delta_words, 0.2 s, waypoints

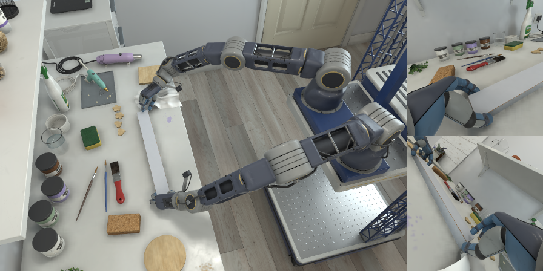R -268 1050 922, -30 87 -40, -61 -50 -61, 12, tips 12 22 105, 13 56 105, 5 37 62, -8 34 55. L -165 1065 512, -17 79 59, 96 0 29, 44, tips 13 -9 105, 20 -66 105, 5 -66 105, -8 -34 53. Camera 1083, -1 81 59, 100 1 0

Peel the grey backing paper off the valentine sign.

R left 3 up 1 near 3 close 1i500500500m500500499r500500500 L down 1 close 15t502472494i499515498m500515496r500500497
